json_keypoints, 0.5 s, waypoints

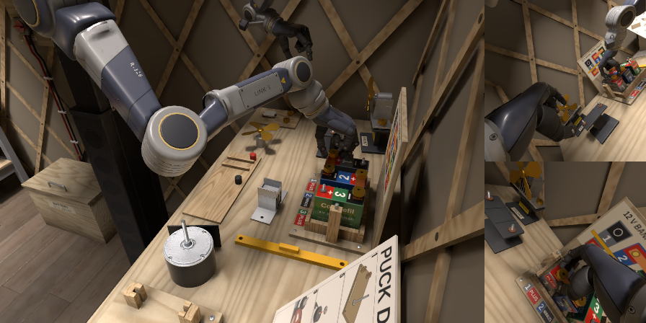R 518 65 131, 0 0 -100, 92 40 0, 27, tips 13 26 124, 25 67 125, 6 68 126, -9 40 60, -21 40 54. L 364 346 260, 48 -21 -85, -78 35 -52, 31, tips 15 -15 125, 15 -78 125, 6 -43 74, -10 -41 66, -22 -39 59. Base. Camera 579 -625 574, -34 75 -57, 92 38 -5
{"right": {"points": [518.0, 64.9, 250.6, 496.8, 56.1, 130.5, 539.5, 74.7, 130.6], "thumb": [12.6, 26.2, 123.8], "index": [24.8, 67.3, 125.1], "middle": [5.9, 68.3, 125.6], "ring": [-9.2, 40.3, 59.7], "little": [-21.3, 40.4, 54.2]}, "left": {"points": [306.8, 370.7, 362.6, 344.4, 354.3, 247.1, 383.9, 336.8, 273.5], "thumb": [15.2, -15.1, 124.6], "index": [15.0, -78.2, 125.5], "middle": [6.1, -43.3, 74.2], "ring": [-9.8, -40.6, 65.7], "little": [-21.6, -38.7, 59.4]}, "base": [0.0, 0.0, 0.000]}

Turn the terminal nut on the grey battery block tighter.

{"right": {"points": [518.5, 66.1, 251.2, 497.4, 56.4, 131.2, 538.9, 76.8, 131.1], "thumb": [14.6, 26.8, 123.8], "index": [23.9, 66.3, 125.2], "middle": [5.9, 65.3, 125.1], "ring": [-10.0, 40.1, 65.7], "little": [-21.1, 39.9, 58.0]}, "left": {"points": [306.7, 371.5, 362.4, 344.4, 355.1, 246.9, 383.7, 337.7, 273.2], "thumb": [15.1, -14.6, 124.6], "index": [15.0, -78.0, 125.5], "middle": [6.1, -43.8, 73.6], "ring": [-9.9, -40.7, 64.9], "little": [-21.3, -38.8, 58.6]}, "base": [0.1, 0.0, 0.000]}
